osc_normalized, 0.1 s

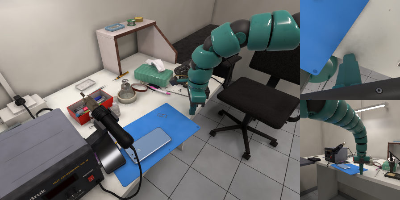R 538 252 13, 0 0 -100, 99 -14 0, 0. Camera 75 454 472, 77 -6 -64, -9 -100 -2

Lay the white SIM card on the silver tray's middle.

[-0.002, -0.001, 0.007, 0.000, 0.000, 0.000, 0.65]
